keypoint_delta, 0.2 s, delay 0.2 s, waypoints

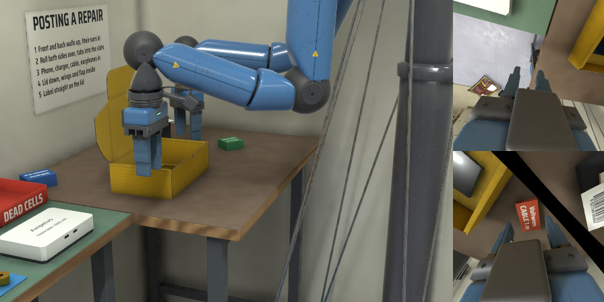R -106 428 1559, 0 100 0, -56 0 83, 68. L -153 370 1105, 0 100 0, 32 0 95, 35. Base. Camera 492, 0 29 96, 100 0 0

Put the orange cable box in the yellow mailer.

R501542498494501507503500496 L500500499500499502500500502 B500500500
